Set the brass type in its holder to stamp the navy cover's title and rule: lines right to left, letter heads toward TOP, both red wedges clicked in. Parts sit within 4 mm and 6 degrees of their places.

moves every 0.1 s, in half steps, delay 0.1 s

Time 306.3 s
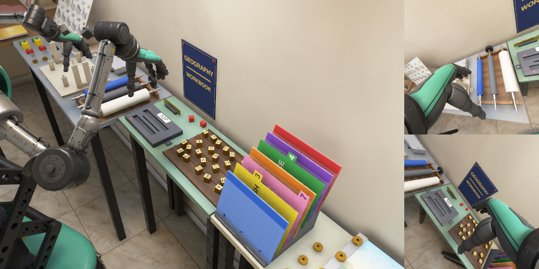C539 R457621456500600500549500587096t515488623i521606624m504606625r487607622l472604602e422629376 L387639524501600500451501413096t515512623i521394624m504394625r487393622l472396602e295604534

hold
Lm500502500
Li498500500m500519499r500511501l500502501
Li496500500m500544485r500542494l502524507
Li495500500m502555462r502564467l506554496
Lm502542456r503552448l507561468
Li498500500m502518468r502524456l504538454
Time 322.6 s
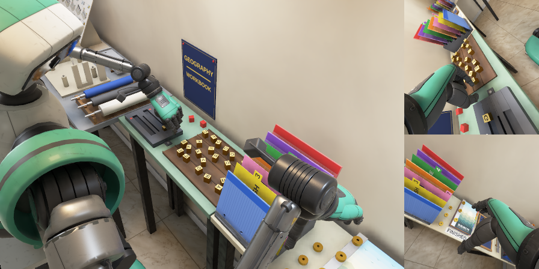C539 R549621334500600501582500557096t515488623i521606624m504606625r487607622l472604602e482629277 L474677472519597515436500577010t515471624i515435625m507456575r490460566l479461560e371610498

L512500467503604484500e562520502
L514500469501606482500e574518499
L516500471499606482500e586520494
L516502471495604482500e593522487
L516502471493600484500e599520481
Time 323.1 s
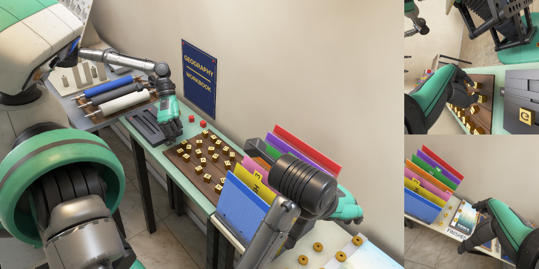C539 R549621334500600501582500557096t515488623i521606624m504606625r487607622l472604602e482629277 L478677462538592488529500596010t515471624i515435625m507456575r490460566l479461560e387615497

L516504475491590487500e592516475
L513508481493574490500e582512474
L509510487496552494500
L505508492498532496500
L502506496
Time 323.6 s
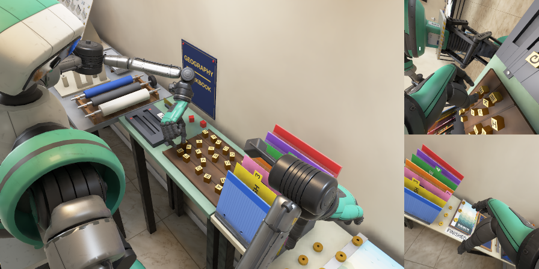C539 R549621334500600501582500557096t515488623i521606624m504606625r487607622l472604602e482629277 L481678456529587460581500559010t515471624i515435625m507456575r490460566l479461560e408619492

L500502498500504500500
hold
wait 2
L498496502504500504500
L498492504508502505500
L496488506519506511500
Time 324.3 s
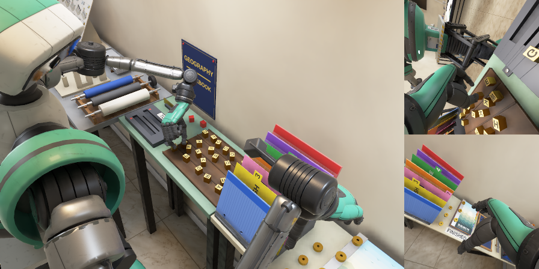C539 R549621334500600501582500557096t515488623i521606624m504606625r487607622l472604602e482629277 L481679455527587459583500556010t515471624i515435625m507456575r490460566l479461560e410619491

L495488510527510516500
L495490512536512522500
L493496515542512525500e547472481
L493506513542512523500e545476479
L495514510535510518500e539486479
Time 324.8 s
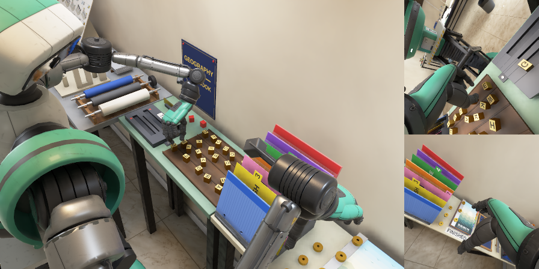C539 R549621334500600501582500557096t515488623i521606624m504606625r487607622l472604602e482629277 L479677459511597481587500549010t515471624i515435625m507456575r490460566l479461560e418615488

L495518508525508512500
L496514506515504509500
L498508502506502504500
hold
hold
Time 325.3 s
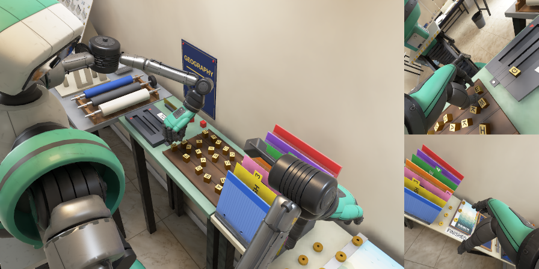C539 R549621334500600501582500557096t515488623i521606624m504606625r487607622l472604602e482629277 L478681462500600500590500544010t515471624i515435625m507456575r490460566l479461560e424613485

L500498500500500500500
hold
L498502498
L494508494500498500500
L492516495
L494520496500498500500
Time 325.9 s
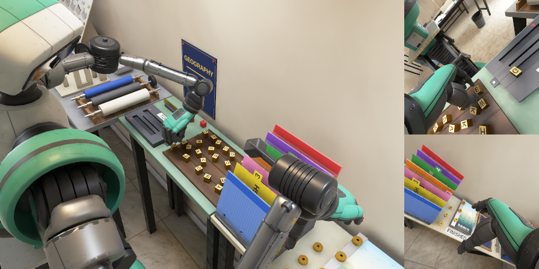C539 R549621334500600501582500557096t515488623i521606624m504606625r487607622l472604602e482629277 L477682461500600500590500544010t515471624i515435625m507456575r490460566l479461560e424613485

L496520500
L498516500
L500512500
hold
hold
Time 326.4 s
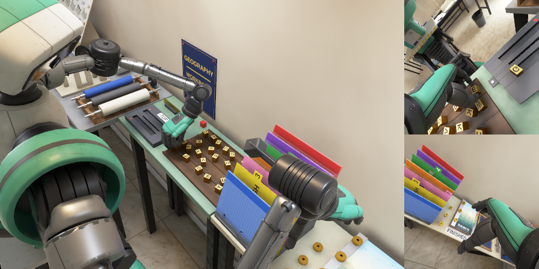C539 R549621334500600501582500557096t515488623i521606624m504606625r487607622l472604602e482629277 L477686461500600500589500545010t515471624i515435625m507456575r490460566l479461560e424616485

hold
Lt500495500i500504500
hold
Li500504500
Lt501497499
Lt501492497i501508497m500500497r500500498l500500498
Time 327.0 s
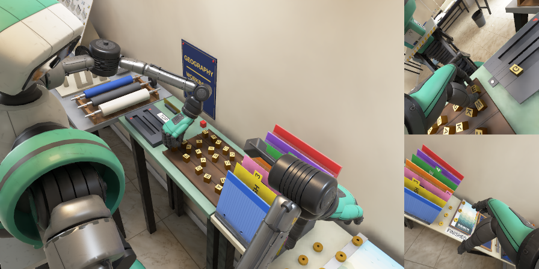C539 R549621334500600501582500557096t515488623i521606624m504606625r487607622l472604602e482629277 L477686461500600500589500545008t515469625i515437626m507456575r490460566l479461560e424616485

Lt501487495i502513495r500500497
L500494500t501486496m500500497l501500497
L500486500i502513496m500500497r500500497
L500472502m500500497r500500497l501499497
L496460506m500500497
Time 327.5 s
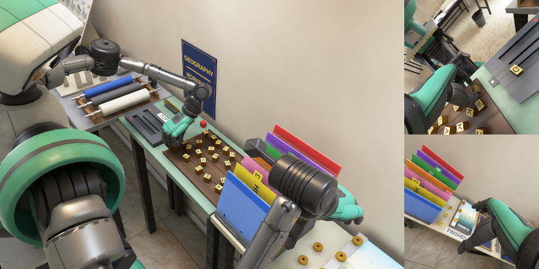C539 R549621334500600501582500557096t515488623i521606624m504606625r487607622l472604602e482629277 L477685461500600500589500545006t515468624i515438625m507456571r490460563l479461557e423615485

L491454521500496500500m500500497r500500497l500500498
L483456539500492500500m500500497l500500498e475474522
L474464562500490502500m500500497r500499497l500500498e466476524
L466478585500488502500e456482527
L461494595498486500500m500500497r500499498l500499498e452492525
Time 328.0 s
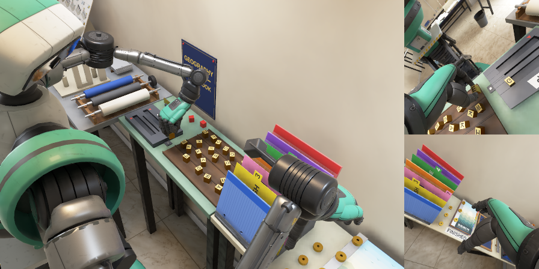C539 R549621334500600501582500557096t515488623i521606624m504606625r487607622l472604602e482629277 L474675468500600500587500549006t515468624i515438625m507456566r490460559l479460553e418610489

L459508595498484500500e455498521
L466518581500486502500
L472528562502490502500m499499499r499499499l500499499
L485530537
L493526519500498500500
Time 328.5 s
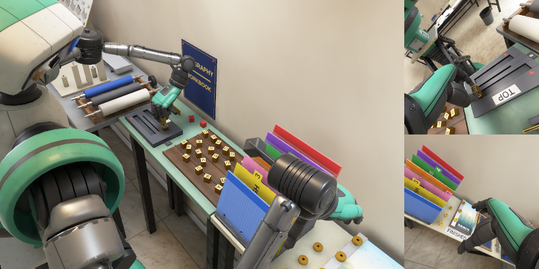C539 R549621334500600501582500557096t515488623i521606624m504606625r487607622l472604602e482629277 L465677489499600499581501559006t515468624i515438625m507455563r490458557l478459551e409610493

L498518504
hold
L500502498
hold
hold
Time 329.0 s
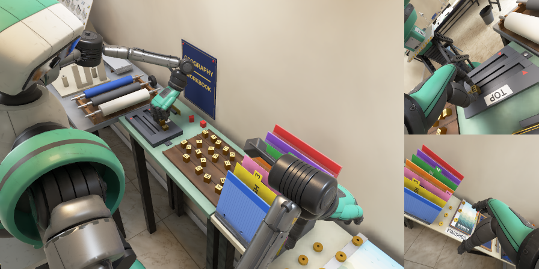C539 R549621334500600501582500557096t515488623i521606624m504606625r487607622l472604602e482629277 L464682492499600499581501559007t515468624i515438625m506455563r490458556l478458551e409612493

L504500496502498500500
L507504491502496502500
L507504491
L502506496
L500506500
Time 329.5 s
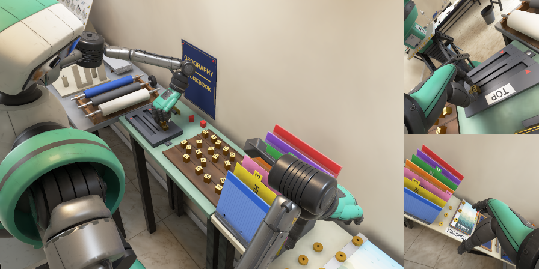C539 R549621334500600501582500557096t515488623i521606624m504606625r487607622l472604602e482629277 L465682490498600500580501561007t515468624i515438625m506455563r490458556l478458551e410612493

L498510500
L500512500
L502512498
hold
L502502498
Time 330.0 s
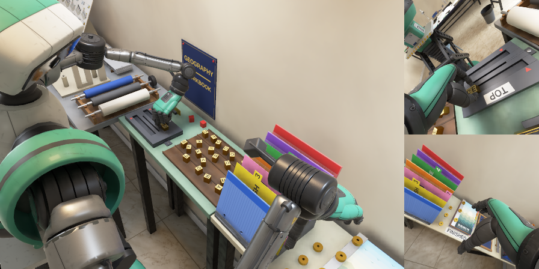C539 R549621334500600501582500557096t515488623i521606624m504606625r487607622l472604602e482629277 L465685490498600500579501561007t515468624i515438625m506455563r490458556l478458551e410614492

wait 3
Lt501493498i501507498
Lt500501500i500501500
Li500499500
Lt500501500i500498500
Lt500502500i500498500
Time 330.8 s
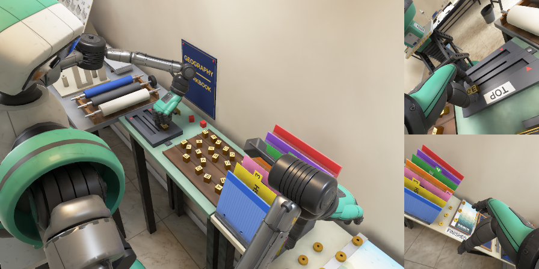C539 R549621334500600501582500557096t515488623i521606624m504606625r487607622l472604602e482629277 L465685490498600500579501561009t515470624i515437625m506455563r490458556l478458551e411614492

Lt500503500i500498500
hold
Li500499500m500502504r500500503l500502504
Li500499500m500501504r500501504l500501503
Lm500500506r500502507l501502506
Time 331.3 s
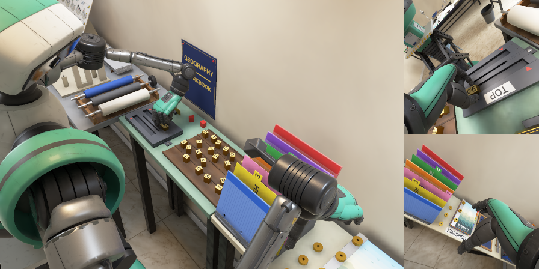C539 R549621334500600501582500557096t515488623i521606624m504606625r487607622l472604602e482629277 L465685490498600500579501561013t515472624i515434625m506455564r490458557l478459551e411614492

L500494500m500500503l501500503
L500486500t501501500m500502505r500501504l500500503
L502476494500496500500t501498500i500503500m500501506r500500503l500501503
L507466483500492500500t501493498i501507498m500500503r500500501l501501502
L520466467500482500500t500498500i500503500m500499503r500500502l501501502e504486502
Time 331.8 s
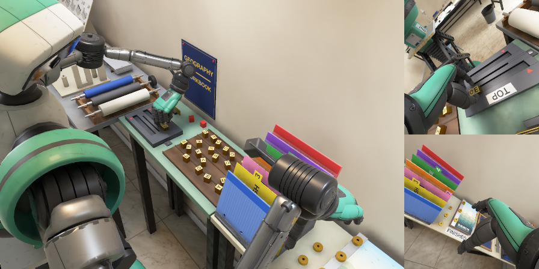C539 R549621334500600501582500557096t515488623i521606624m504606625r487607622l472604602e482629277 L466682489498600500578501562011t515472624i515434625m506457573r490460565l478461558e410613492

L534472447500472500500t499501500i499499500e512490497
L551482428500460500500t499503501i499497501e521498490
L566490413500452500500e527506484
L576498406500446498500e533512482
L584502406500442498500e537514479
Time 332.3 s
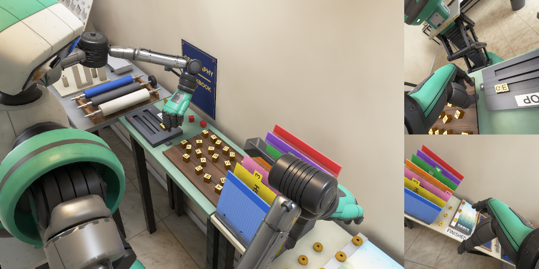C539 R549621334500600501582500557096t515488623i521606624m504606625r487607622l472604602e482629277 L475677475498600500560501580010t515471624i515435625m506457574r490460566l479461560e414612491

L592502411500442498500e542512475
L598500415502442498500e548510469
L605500418502442498500e552508464
L609500424502442498500e555506458
L606506434500446498500e555508452
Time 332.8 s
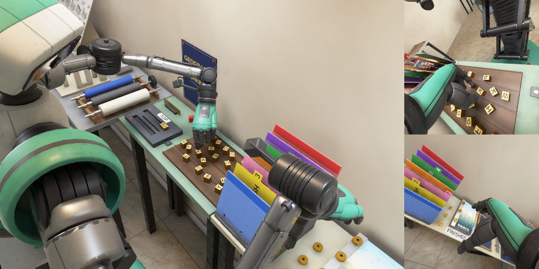C539 R549621334500600501582500557096t515488623i521606624m504606625r487607622l472604602e482629277 L499677453499600500514500599011t515471624i515435625m506457574r490460566l479461560e425614484

L596510445500454496500e549508450
L575516461502464496500e539508457
L552516474502476498500
L529512488502486498500
hold
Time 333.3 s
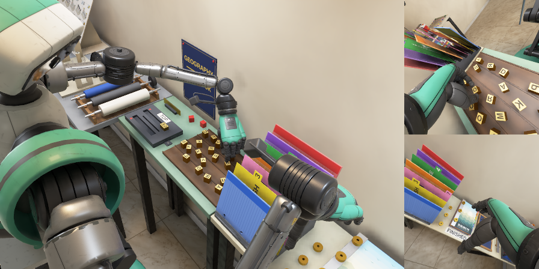C539 R549621334500600501582500557096t515488623i521606624m504606625r487607622l472604602e482629277 L520680440499600500477500597011t515471624i515435625m506457574r490460566l479461560e437616472

L502502500
hold
hold
L502508496
L503516492500498500500
L504520494
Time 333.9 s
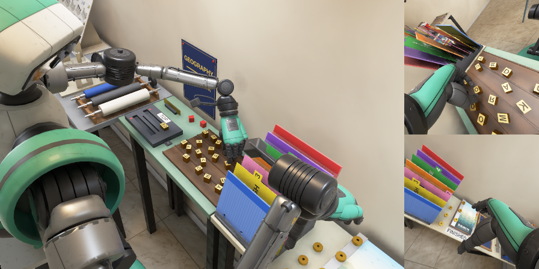C539 R549621334500600501582500557096t515488623i521606624m504606625r487607622l472604602e482629277 L521681440500600500476500597011t515471624i515435625m506457574r490460566l479461560e438617471

L502520498
L500518500
L498516500t500497500i500503500
L500508500t500495500i500505500
Lt500495500i500506500
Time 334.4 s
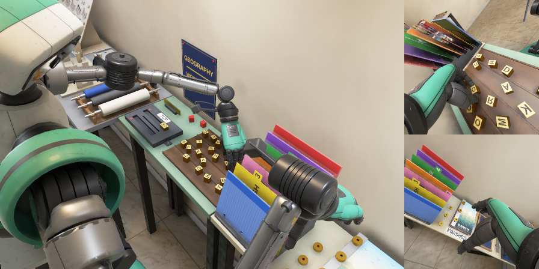C539 R549621334500600501582500557096t515488623i521606624m504606625r487607622l472604602e482629277 L522686439500600500475500597010t515471624i515435626m506457574r490460566l479461560e439619469

Lt500499500i500502500
Lt501494498i501507498m500500499r500500499l500499499
Lt501488496i502512496m500500497r500500497l500500497
Lt502485495i503514495l501500497
L498490500i502513495m500500497r500500497l501499497
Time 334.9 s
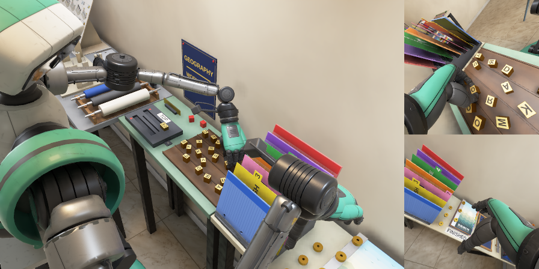C539 R549621334500600501582500557096t515488623i521606624m504606625r487607622l472604602e482629277 L522686439500600500475500597006t515469624i515439626m506456573r490460564l479461558e439620469

L498480500t501485495i502514495m500500497r500500497l501499497
L496464502500502500500t501485496m500500497
L488456505500506500500m500500497r500500497l500500498
L469454516500514500500e480474533
L448458530498522500500m500500497r500499497l500500498e467476544
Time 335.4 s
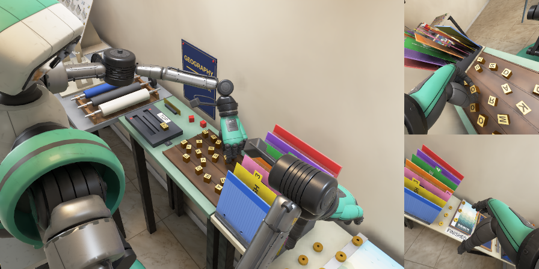C539 R549621334500600501582500557096t515488623i521606624m504606625r487607622l472604602e482629277 L521680439500600500477500597006t515468624i515439625m506456569r490460561l479460554e438617471

L423472546498534502500e455484549
L408484559498542500500e447492550
L397496569500548502500m500500497r500499498l500499499e443494546
L397498573500550502500e443494542
L399500577500552502500e448494536
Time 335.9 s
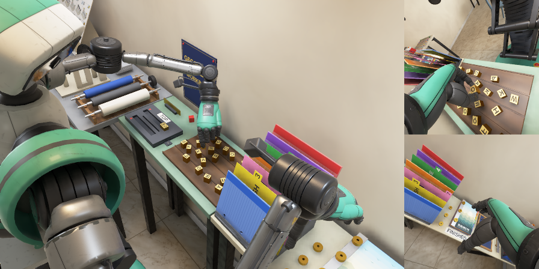C539 R549621334500600501582500557096t515488623i521606624m504606625r487607622l472604602e482629277 L500674453500600501510499599006t515468624i515438625m507456565r490459557l478460552e426613484

L403500581498552502500m500499499r500499499l500499499e452494531
L410498587500552502500e456492525
L412500588500552502500e460492523
L418500592500552502500e463490519
L422502594500552504500e467490514
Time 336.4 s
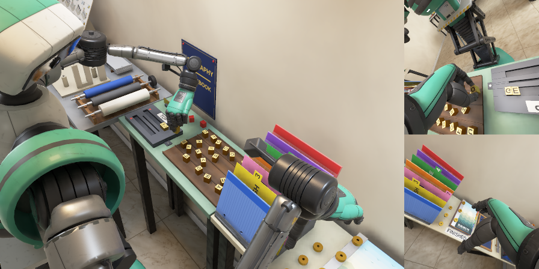C539 R549621334500600501582500557096t515488623i521606624m504606625r487607622l472604602e482629277 L477674474501600501552499585006t515468624i515438625m507455563r490458556l478458551e413611492

L432506591500548502500e473492512
L444514580500542502500e479496510
L458526563500532502500
L473532544502522502500
L486532523
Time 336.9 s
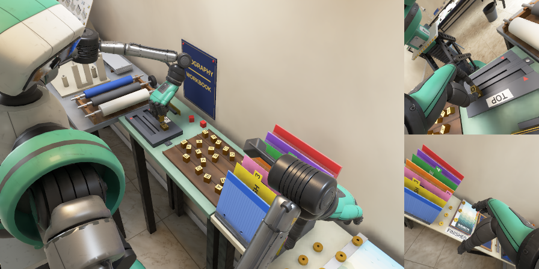C539 R549621334500600501582500557096t515488623i521606624m504606625r487607622l472604602e482629277 L462678493500600500579500562006t515468624i515438625m507455563r490458556l478458551e406610495

L495526508
L498514500500502500500
hold
hold
hold
L504502496500494500500
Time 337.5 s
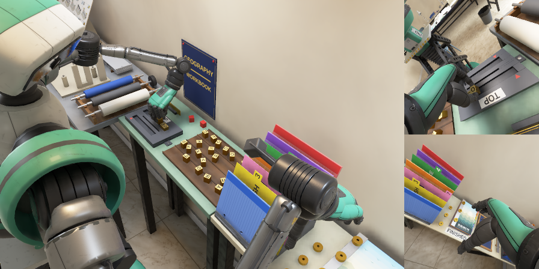C539 R549621334500600501582500557096t515488623i521606624m504606625r487607622l472604602e482629277 L461682495500600501581500559006t515468624i515438625m507455563r490458556l478458551e406612494

L506504494500492500500
L506506494500494500500
L502504496
L500506498
L500510500
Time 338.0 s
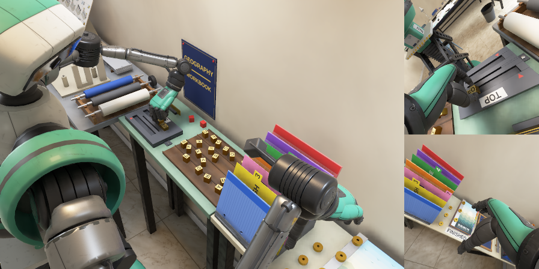C539 R549621334500600501582500557096t515488623i521606624m504606625r487607622l472604602e482629277 L462683494500600501578500562006t515468624i515438625m507455563r490458556l478458551e407613494

L502512498
L502512496
hold
L500502500
hold
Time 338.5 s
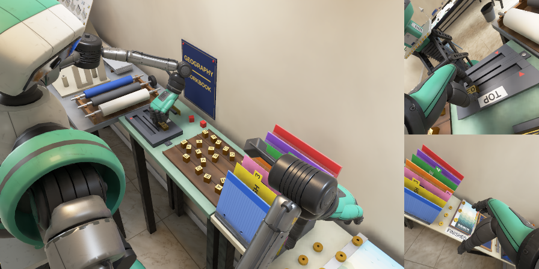C539 R549621334500600501582500557096t515488623i521606624m504606625r487607622l472604602e482629277 L462686493500600501578500562006t515468624i515438625m507455563r490458556l478458551e407614494

hold
Lt501492498i501507498
L500500500t499500500i500501500
Lt500501500i500499500
Lt500502500i500499500
Lt500502500i500498500
Lt500503500i500497500
Lt500504500i500496500
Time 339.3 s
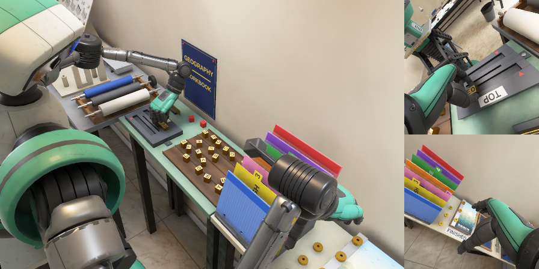C539 R549621334500600501582500557096t515488623i521606624m504606625r487607622l472604602e482629277 L462686494500600501578500562010t515470624i515436626m507455563r490458556l478458551e407614494

hold
Li499497500
Lt500502500
L500496500
L500486500t501501500
L504474496500494500500t501497499i501503499m500501511r500502510l501503509
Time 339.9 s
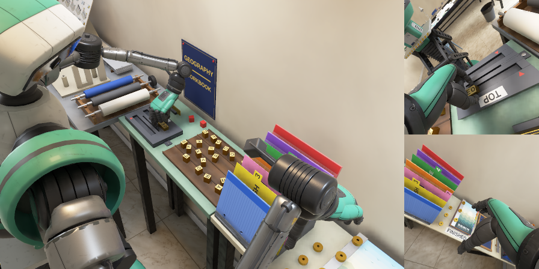C539 R549621334500600501582500557096t515488623i521606624m504606625r487607622l472604602e482629277 L462686493500600501578500562016t514475624i515432626m507455563r490458556l478458551e407614494

L509464487500486502500t501491498i501509498m500501510r500502508l501502507
L520464473502470504500t500499500i500502500m500500509r500501508l501502507e506486500
L535470455507450508500t500496499i500505499m500500502r500500502l500500502e510490495
L554480436509426511500t500492498i501508498m500500497r500499498l500499498e520498493
L569492421509408515500t500501500i500500501m499500501r500500501l500500501e521508490
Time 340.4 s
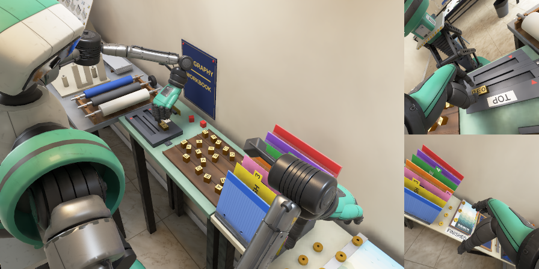C539 R549621334500600501582500557096t515488623i521606624m504606625r487607622l472604602e482629277 L466678489497600503564500577009t515471624i515436625m507456573r490460565l479461559e408611494

L580498414505396518500t500498500i500502500m499500500r499500500l501500500e521510490
L586500414503390518500t500506502i499493502m500500502r500500502l500500502e515510491
L590500415499386518500m500500502r500500501l500500501e510508493
L592502417497386516500e506506496
L595504423493388515500m500500501e504504498
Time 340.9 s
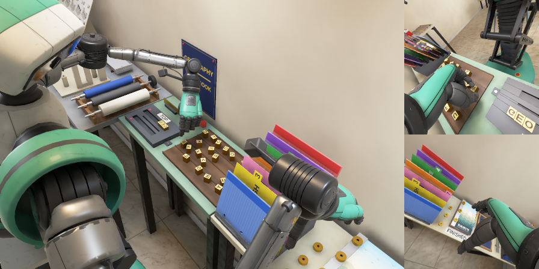C539 R549621334500600501582500557096t515488623i521606624m504606625r487607622l472604602e482629277 L486677468480598497481500598009t515470624i515436625m506457573r490460566l479461559e413613491

L599502427491388513500e504498500
L597502431487390511500e508492497
L592500435486398507500e516480495
L584498444486408503500e527458490
L565502457490428501500e533452488
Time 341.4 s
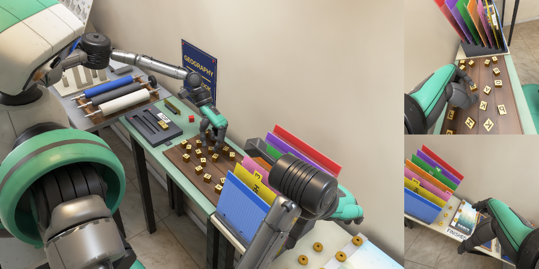C539 R549621334500600501582500557096t515488623i521606624m504606625r487607622l472604602e482629277 L510677449484594468409499542011t515471624i515435626m506457575r490460566l479461560e416611490

L548502471492448499500
L538502477494458498500
L537500479496462498500
L535498480496462498500
L535500480496462498500e551434452
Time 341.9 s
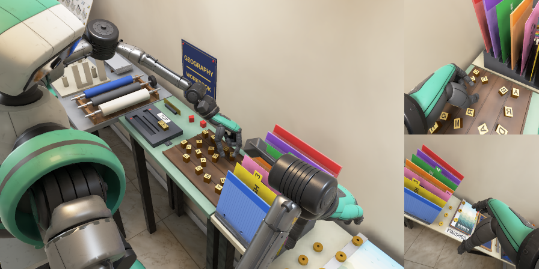C539 R549621334500600500582500557096t515488623i521606624m504606625r487607622l472604602e482629277 L523677440502591458400500496011t515471624i515435626m506457575r490460566l479461560e425600485

L533504482494464498500e541462459
L531506482494468498500
L531506484494468498500
L533506486494466498500
L531508486496468498500
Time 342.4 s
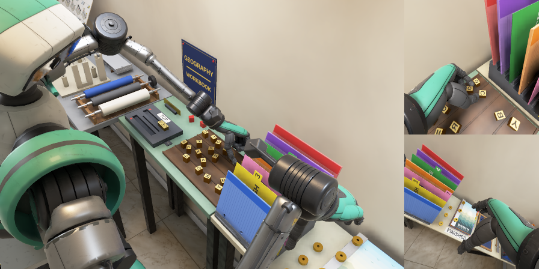C539 R549621334500600501582500557096t515488623i521606624m504606625r487607622l472604602e482629277 L532679435515588456405500468011t515471624i515435626m506457575r490460566l479461560e433595478

L529510484496472496500
L521508488498478496500
L510504495
hold
L500500500
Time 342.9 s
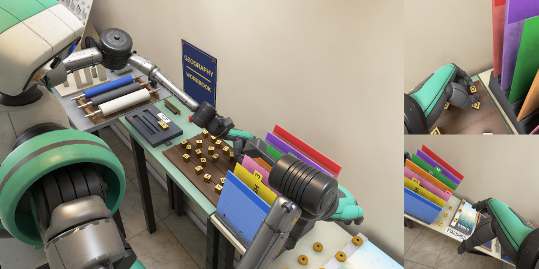C539 R549621334500600501582500557096t515488623i521606624m504606625r487607622l472604602e482629277 L538680432526587457414500449011t515471624i515435626m506457575r490460566l479461560e435605476

hold
hold
L508504503
L515510507
L511518507
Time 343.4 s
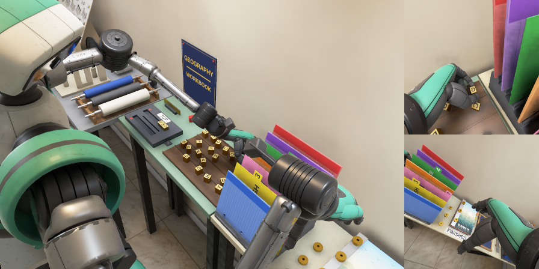C539 R549621334500600501582500557096t515488623i521606624m504606625r487607622l472604602e482629277 L539681432526587457414500449011t515471624i515435626m506457575r490460566l479461560e436605476

L504520504e505506492
L500520500e506506494
L500514500t500497500i500504500e504506496
L498510500t500495500i501506500e500508500
Li501507500e500502500
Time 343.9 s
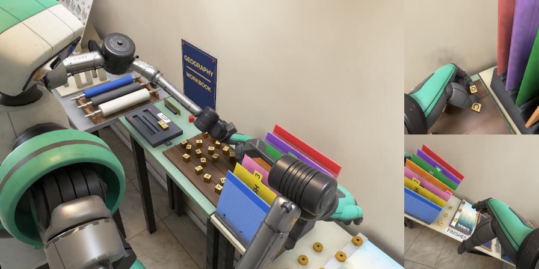C539 R549621334500600501582500557096t515488623i521606624m504606625r487607622l472604602e482629277 L540686433526587457414500449009t515470624i515436626m506457575r490460566l479461560e437607474

Lt500499500i500503499
Lt501494498i501507497m500500499r500500499l500500499
Lt501488496i502512495m500500497r500500497l500500497
Lt501484495i502514495l501500497
L500490500m500500497r500500497
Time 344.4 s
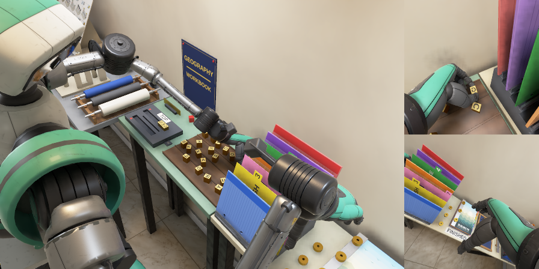C539 R549621334500600501582500557096t515488623i521606624m504606625r487607622l472604602e482629277 L540686433526587457414500449007t515469624i516439625m506456573r490460564l479461558e437608474

L500478500t501486496m500500497r500500497l501499497
L496464504m500500497
L489456509m500500497r500500497
L471456522m500500497r500500497l500500498
L455460537
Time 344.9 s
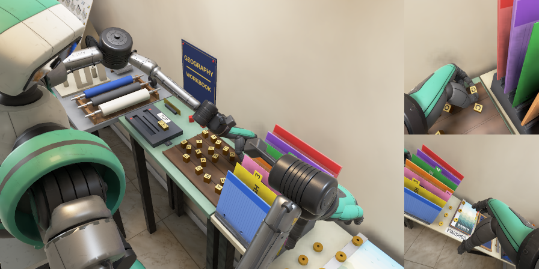C539 R549621334500600501582500557096t515488623i521606624m504606625r487607622l472604602e482629277 L539679434526587457414501449006t515469624i515439625m507456568r490460560l479460554e436604476

L430474557500498502500t502485496i502513496m500500497r500499497l500500498e436470555
L411488570e414476562
L399496579498496500500m500500497l500499499e398482563
L395498582498496500500e394488556
L394500584t502487496m500499498r499499499l500499499e385490548
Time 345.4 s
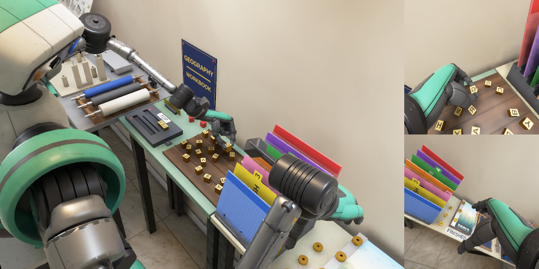C539 R549621334500600501582500557096t515488623i521606624m504606625r487607622l472604602e482629277 L519674450527586458416500446006t515468624i515438625m507456564r491459557l479459552e418598490

L394502584500498502500e380490539
L394500584500496500500
L392500584r500498499e369514517
L392502584500498502500e360520508
L392502586498498502500e365524493
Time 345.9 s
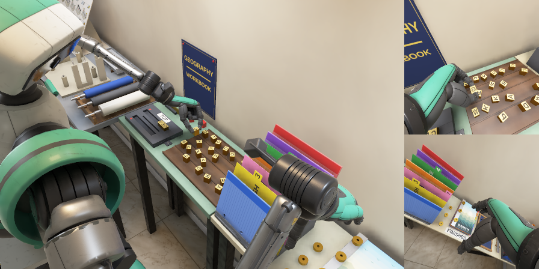C539 R549621334500600501582500557096t515488623i521606624m504606625r487607622l472604602e482629277 L493674471529587459417501444006t516468624i515438625m507455563r490457556l478459551e387598499

L394502584498496502500e370522481
L396500584e378520471
L401506577500498500500e395520465
L413514570500498500500
L432524555
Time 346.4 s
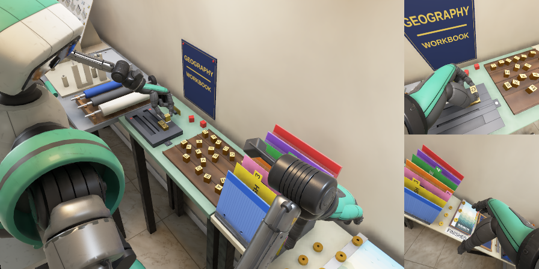C539 R548621334500600501582500557096t515488623i521606624m504606625r487607622l472604602e482629277 L467675492530586459419500441006t516468624i515438625m507455563r490457556l478459551e355603494

L453532537
L473530520
L488524507
hold
L500504500
